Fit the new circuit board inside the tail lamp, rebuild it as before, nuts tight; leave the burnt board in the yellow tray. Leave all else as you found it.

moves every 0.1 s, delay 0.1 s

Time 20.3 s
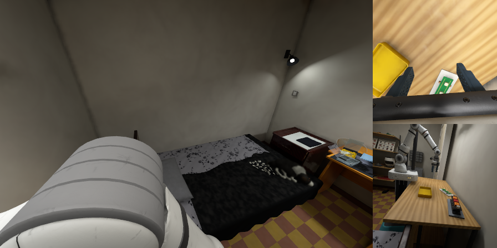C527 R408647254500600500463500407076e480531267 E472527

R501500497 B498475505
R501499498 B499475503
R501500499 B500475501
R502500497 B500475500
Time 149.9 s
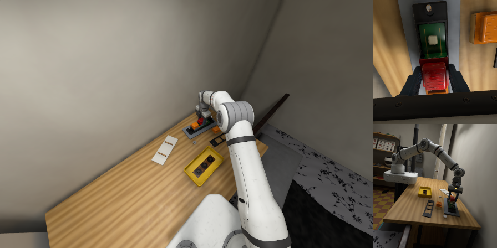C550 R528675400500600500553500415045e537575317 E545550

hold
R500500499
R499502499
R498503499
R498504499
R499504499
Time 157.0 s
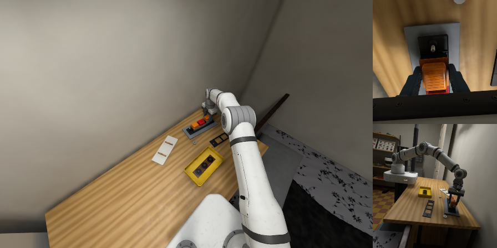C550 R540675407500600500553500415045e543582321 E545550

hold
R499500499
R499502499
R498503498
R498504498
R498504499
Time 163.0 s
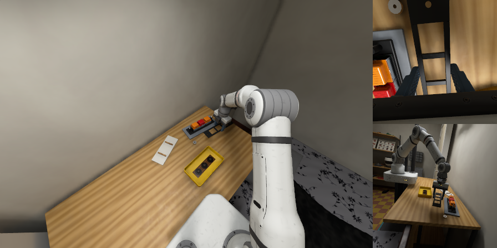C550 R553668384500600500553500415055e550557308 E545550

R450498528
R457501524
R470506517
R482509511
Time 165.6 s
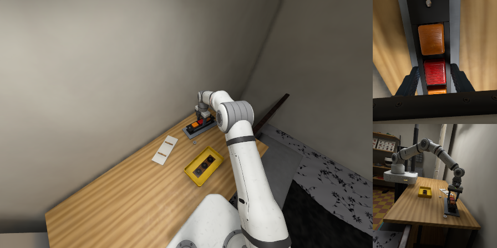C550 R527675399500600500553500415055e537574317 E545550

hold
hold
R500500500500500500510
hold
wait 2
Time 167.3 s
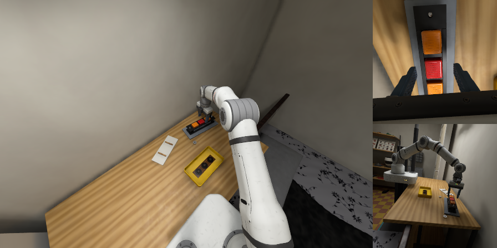C550 R531666401500600500557500418065e539570316 E545550

R556501516500481500500
R560503517500480500500
R558508517500481500500
R549520514500484500500
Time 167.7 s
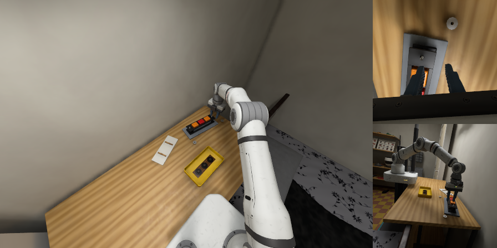C550 R554666407500600500577500436036e551577319 E545550

R537529511500487500500
R522527506500492500500
R510519503500496500500
R503509501
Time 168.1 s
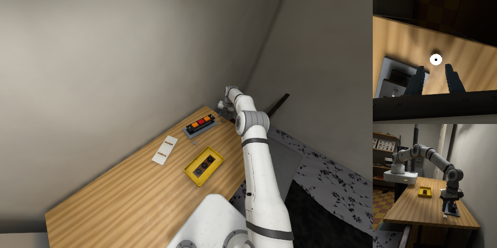C550 R571676411500600500588500452036e559591322 E545550

hold
hold
hold
hold
hold
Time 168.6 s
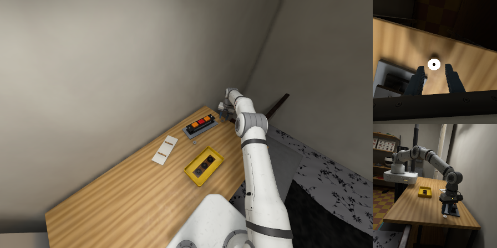C550 R572679411500600500588500453036e560594323 E545550

R499506500
R499512500
R500516500
R500514501
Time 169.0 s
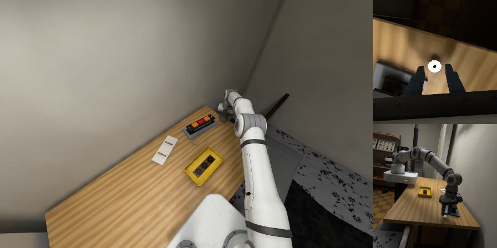C550 R571682411500600500588500453036e560595323 E545550

R500509500
R499504500
hold
hold
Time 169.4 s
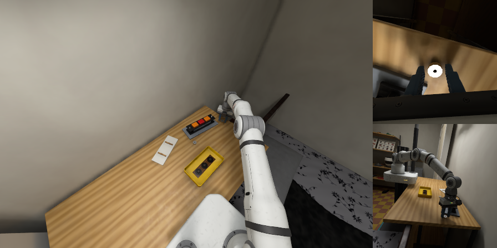C550 R571686412500600500588500453036e560598324 E545550

R500500500500500500483
hold
hold
hold
hold
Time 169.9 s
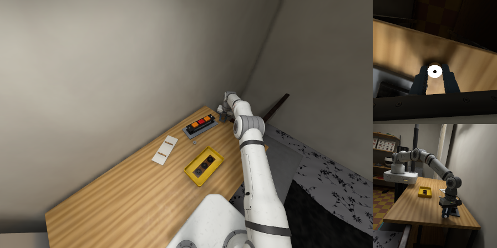C550 R571686412500600500588500453025e560598324 E545550

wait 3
R500494500
R499487500
R493476499500498500500
R485468499500495500500
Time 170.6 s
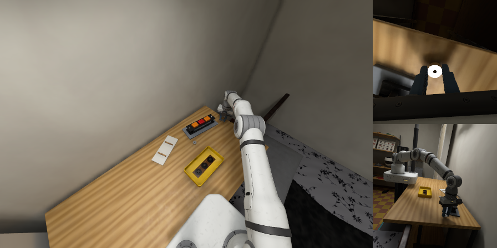C550 R571683412500600500588500453025e560597324 E545550

R473462499500490500500
R464463498500487500500
R461472498500487500500
R464482498500488500500
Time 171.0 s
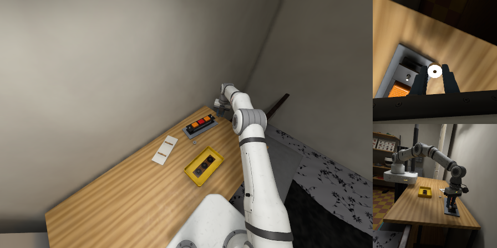C550 R561668411500600500594500465025e554586322 E545550

R474492498500491500500
R484497499500494500500
R492500499
hold
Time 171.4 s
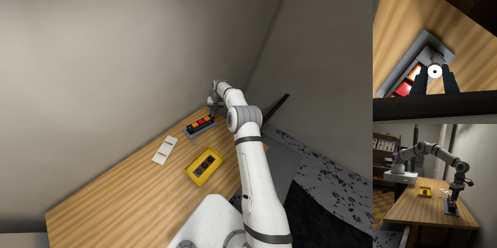C550 R549663411500600500598500479025e548582321 E545550

hold
hold
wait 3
R500501501
R500502502
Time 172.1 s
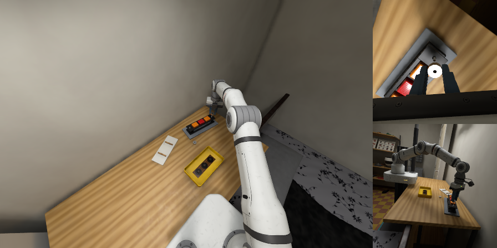C550 R548664411500600500598500479025e548582321 E545550

R501503503
R501504503
R501504503
R500504502
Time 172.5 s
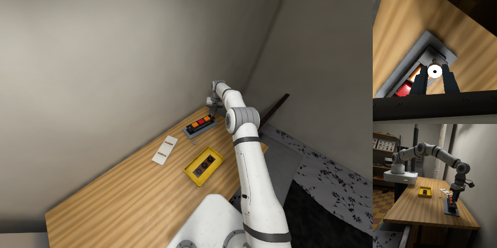C550 R548665412500600500598500479025e548585321 E545550

R500504501
R500505500
R500504500
R500504500
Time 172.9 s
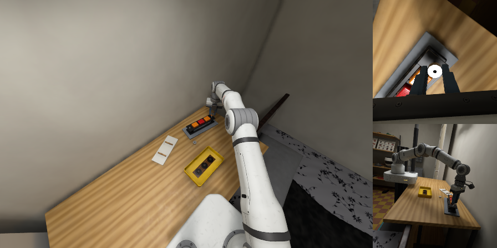C550 R548667413500600500598500479025e548587322 E545550

R500504500
R500505500
R500505500
R500505500
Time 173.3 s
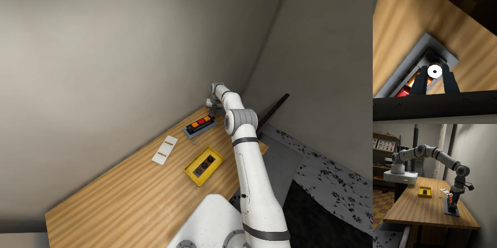C550 R548669413500600500598500479025e548588322 E545550

hold
R500501499
R500501500
hold
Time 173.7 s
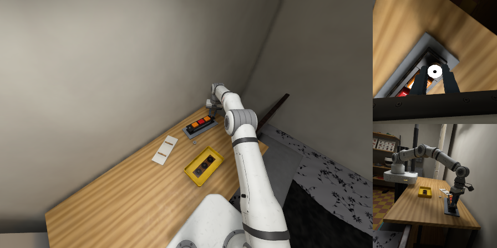C550 R549670413500600500598500479025e548588323 E545550

hold
R500501500500522500500
R500501500500543500500
R500501500500551500500
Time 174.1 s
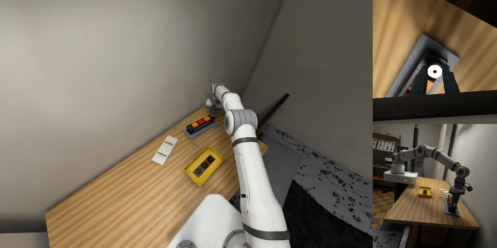C550 R549670413500600500591500458025e548588323 E545550

R500501500500552499500
R500501500500553499500
R499501500500553499500
R499501500500552500500
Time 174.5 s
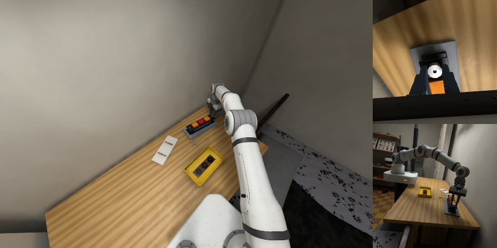C550 R549670413500600500535500406025e548589323 E545550

R499501500501552500500
R500500500501552499500
R500500500500552499500
R500500500500553500500
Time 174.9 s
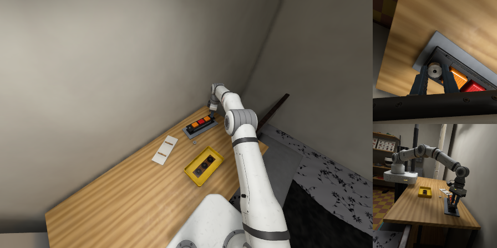C550 R548671412500600500460500409024e548588323 E545550

R500500500500553500500
R500500500500552499500
R500500500501552499500
R500500501501552499500
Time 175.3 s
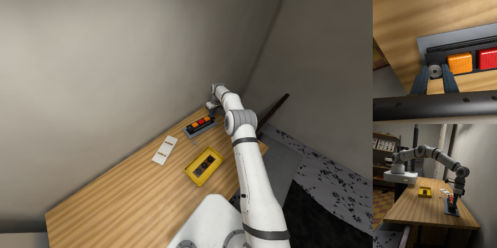C550 R548671412500600500407500464024e548589323 E545550

R500500500500552499500
R500500500500552499500
R500500500501552499500
R500500500501553499500
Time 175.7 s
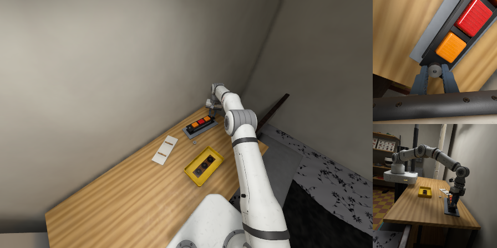C550 R548671412500600500408500540024e548589323 E545550

R500500500500553500500
R500500500500552500500
R500500500501552499500
R500500500501552499500
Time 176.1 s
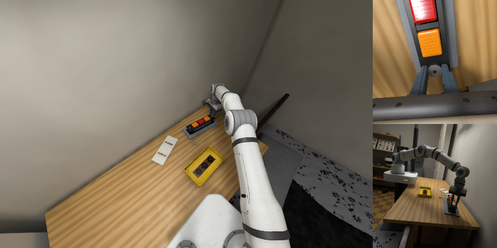C550 R548671413500600500463500593024e548589323 E545550

R500500500500552499500
R500500500500552500500
R500500500501552500500
R500500500501553499500
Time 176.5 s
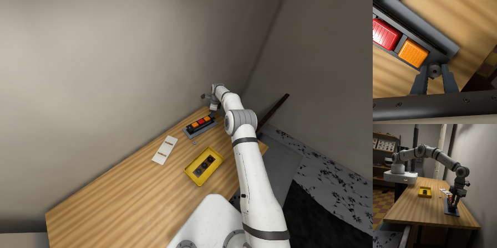C550 R548671413500600500539500592024e548588323 E545550

R501500500501553499500
R501500500501552499500
R500500500500545500510
R500499500500508500509
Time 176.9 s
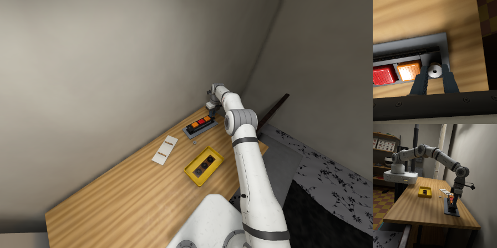C550 R549671413500600500592500539024e548588323 E545550

R500498500500467500500
R500497500500448500500
R500498500500444500500
R500499500500444500500
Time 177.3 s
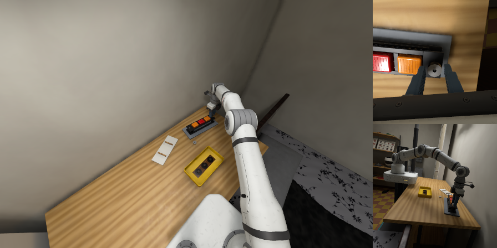C550 R549670413500600500566500575033e548588323 E545550

R500499500500444500500
R500499500499444501500
R500499500499444501500
R500500500500445500500
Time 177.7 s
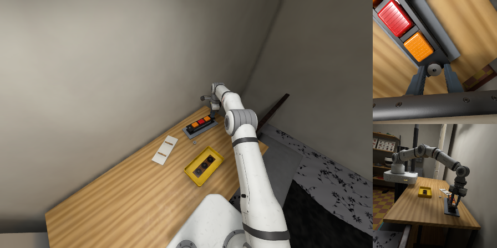C550 R549670413500600500488500599033e548588323 E545550

R500500499500445500500
R500500499499444501500
R500500500499444501500
R500500500500444500500
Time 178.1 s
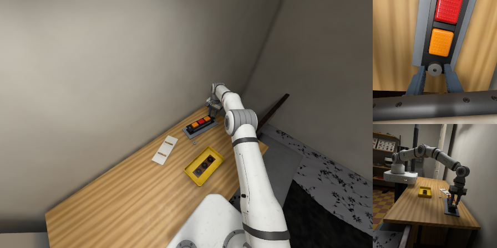C550 R549670413500600500418500558033e548588323 E545550

R500499500500444500500
R500499499500444501500
R500501500500445501500
R500500500500445500500
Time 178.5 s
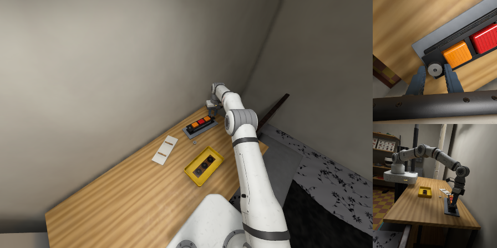C550 R549670412500600500402500478033e548588322 E545550

R499499500500444500500
R500500500499444500500
R501501500499444500500
R500501500500444501500
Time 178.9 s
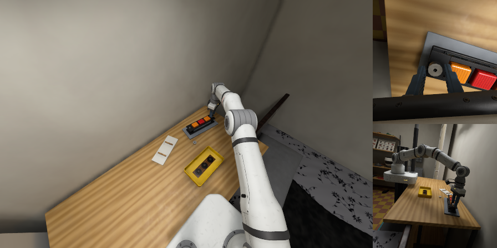C550 R549670413500600500450500413033e548588323 E545550

R500500500500444501500
R500499499500445500500
R500500500500452500487
R499500500500490500500
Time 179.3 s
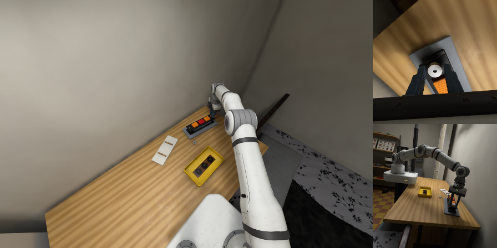C550 R549670413500600500529500404033e548588323 E545550

R500500499500532500500
R500500500501552500500
R500500500500556499500
R500500500500556499500
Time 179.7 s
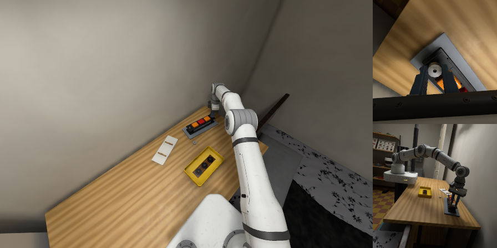C550 R549670413500600500486500401024e548588323 E545550

R500500500501556500500
R500500501501556500500
R500500501500556499500
R500500501500556499500
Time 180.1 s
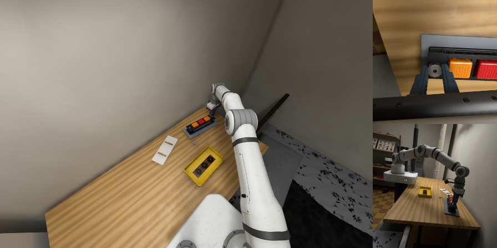C550 R549670413500600500417500444024e548588323 E545550

R500500501501556499500
R500500501501556499500
R500500501501556499500
R500500501501556499500
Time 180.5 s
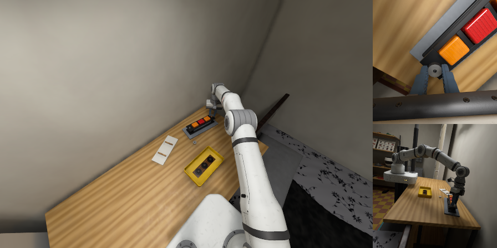C550 R548670412500600500403500524024e548588323 E545550

R501500501501556499500
R501500501500555500500
R501500501500555500500
R501500501501556499500
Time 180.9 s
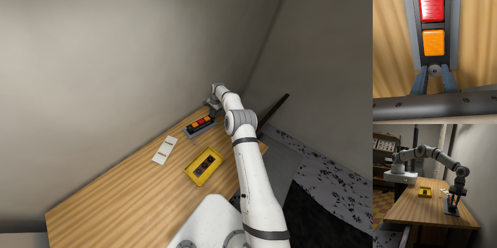C550 R548670413499600499452500588024e548588323 E545550

R501500501501556499500
R501500500501556499500
R501500500500556499500
R501500500500556499500
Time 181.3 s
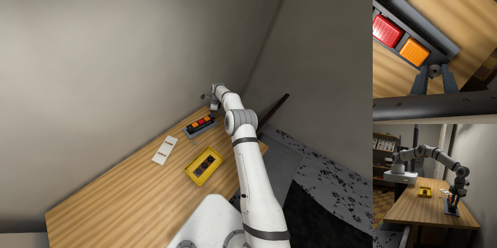C550 R548670412500600500533500594024e548588322 E545550

R501500500500556499500
R501500500501556499500
R501500500501552499500
R501500500500533499500
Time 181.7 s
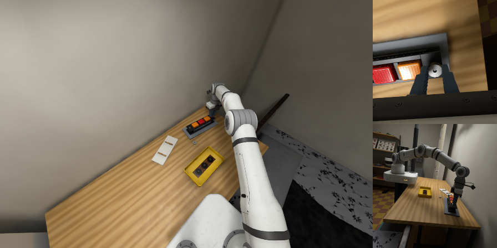C550 R548670413500600500592500539024e548588323 E545550

hold
hold
hold
R500499500500477500510
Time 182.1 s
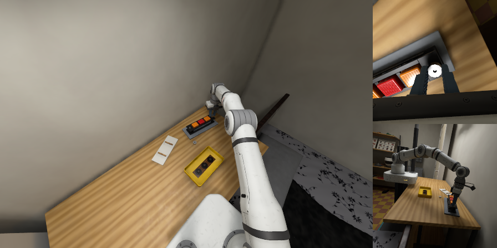C550 R549670413500600500598500520024e548588323 E545550

R501499500500454500509
R501499500500444500500
R500499499500444500500
R499499500500444501500
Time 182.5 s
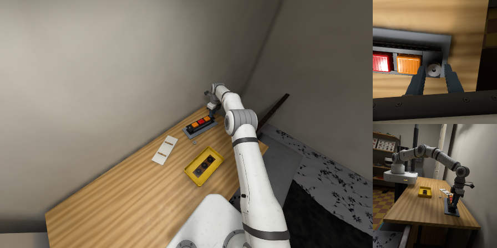C550 R549670413500600500566500575033e548588323 E545550

R499499500499444501500
R500500500499444500500
R500500500500444500500
R500500500500445501500
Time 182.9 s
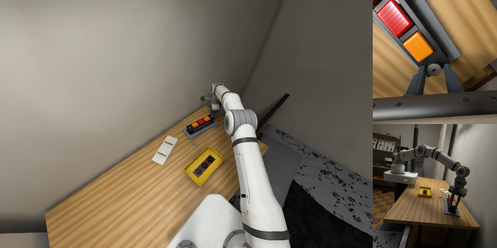C550 R549670413500600500488500599033e548588323 E545550

R500500499500445501500
R500500499500444500500
R500499500500444500500
R500499500499444500500
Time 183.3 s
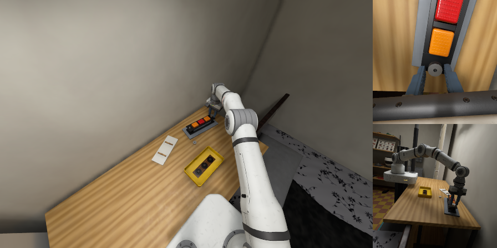C550 R549670412500600500419500558033e548588322 E545550

R500500500499444500500
R500500500500444501500
R500500500500445501500
R500500500500445500500
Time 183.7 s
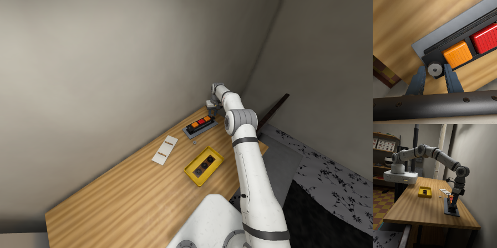C550 R549670413500600500402500478033e548588323 E545550

R500500500499444500500
R500500499499444500500
R500500499500444500500
R500500500500444501500
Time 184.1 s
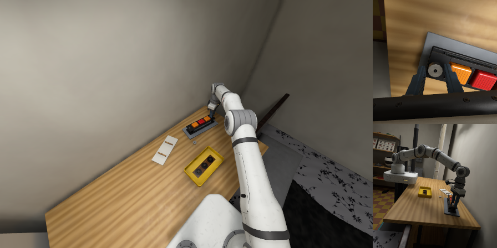C550 R549670412500600500450500413033e548589323 E545550

R500500500500444501500
R500501500500444500500
R500500500500452500487
R499499500500491500500
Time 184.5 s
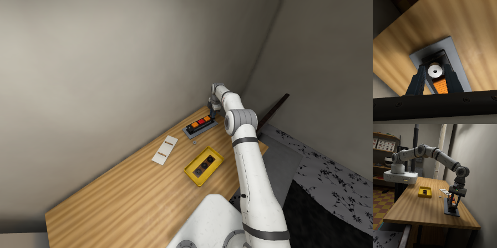C550 R549670413500600500530500405033e548588323 E545550

R500500500500532500500
R500500499500552500500
R500500500500556499500
R500500500500556499500
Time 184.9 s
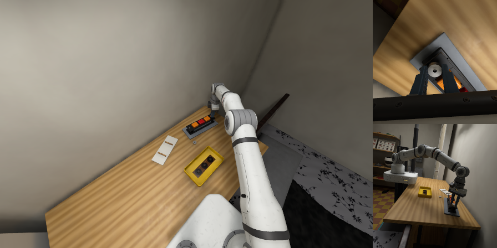C550 R549670412500600500486500401024e548588323 E545550

R500500500501556499500
R500500501501556500500
R500500501501556500500
R500500501500556499500
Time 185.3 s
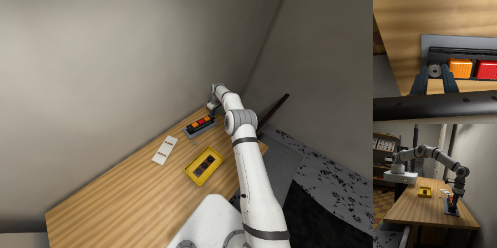C550 R549670413500600500417500444024e548588323 E545550

R500500501500556499500
R500500501501556499500
R500500501501556499500
R501500501501556499500
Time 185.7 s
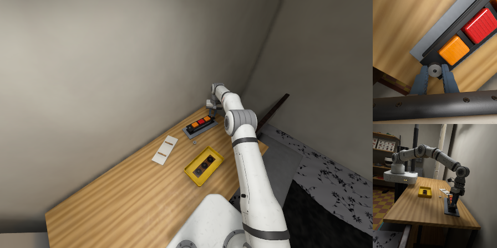C550 R548670413500600500403500524024e548589323 E545550

R501500501501556499500
R501500501501556499500
R501500501501555499500
R501500501501555499500
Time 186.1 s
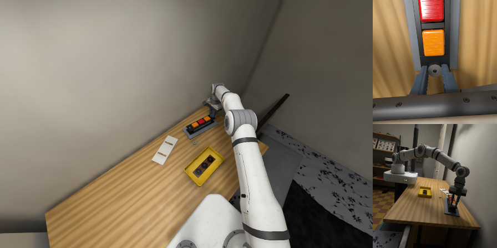C550 R548670413500600500453500588024e548588323 E545550

R501500501501556500500
R501500500501556500500
R501500500500556499500
R501500500500556499500
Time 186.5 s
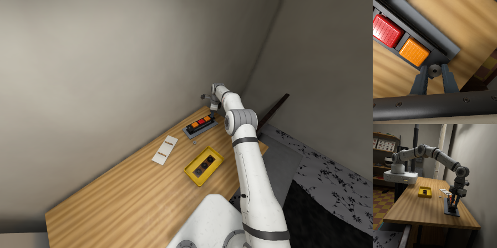C550 R548670412499600500533500594024e548588323 E545550

R501500500500556499500
R501500500501556499500
R501500500501548499510
R501499500500510499509
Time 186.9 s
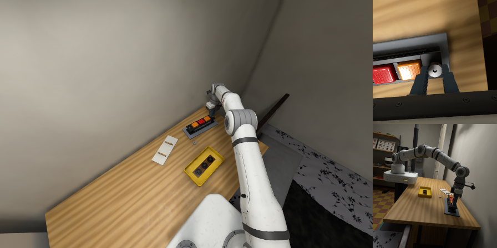C550 R549670413500600500592500540024e548588323 E545550

R501499500500468500500
R499499500500448500500
R499499500500444500500
R500499500500444500500
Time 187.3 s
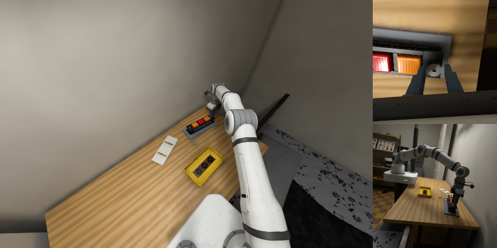C550 R549670413500600500566500575033e548588323 E545550

R500500500499444501500
R500500500499444501500
R500500500500444500500
R500499499500445500500
